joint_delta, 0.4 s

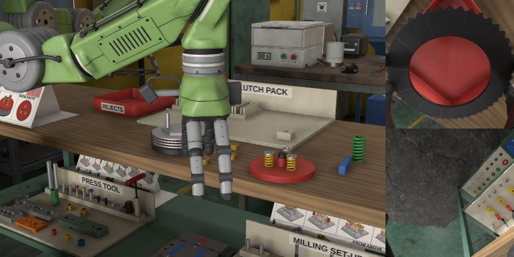R joints 27 -16 82 49 116 152 0, 451 -382 1041, 0 0 -100, 1 100 0, 126, tips 18 -89 137, 18 89 137, -18 89 137, -18 -89 137. L joints 59 6 64 40 58 -144 1, 334 611 1028, 0 -2 -100, -100 -4 0, 126, tips 19 78 143, 18 -78 143, -18 -79 143, -18 79 143. Torso joints 812. Base. Camera 369 -1048 1302, 9 96 -28, 99 -10 -2

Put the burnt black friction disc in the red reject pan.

R501501499500501499500500t500500500i500500500m500500500r500500500 L523548392522430589411499t499475507i501540508m501540508r501459508 B500500500
